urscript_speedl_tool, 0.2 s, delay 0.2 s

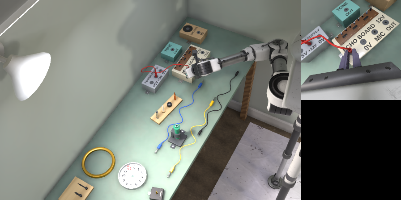R 50 1596 1336, -30 75 59, 89 -1 46, 11. Base. Camera 1669, -8 81 59, 100 10 0

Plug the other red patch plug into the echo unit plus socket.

speedl(in_tool([-0.009, -0.001, 0.006, 0.01, -0.02, 0.01]), a=5)
rq_move(254)
set_base([0.000, 0.000, 0.00])
